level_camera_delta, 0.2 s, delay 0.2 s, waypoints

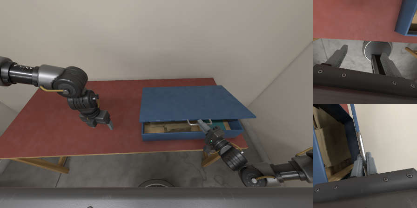R 231 567 317, -44 13 89, -1 -99 14, 10. L -271 551 289, 0 100 0, 99 0 -13, 84. Base. Head 0 52. Camera 813, 0 79 62, 100 0 0

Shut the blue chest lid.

R500523496498500499497 L501501500500501500500 B500500500 E501500
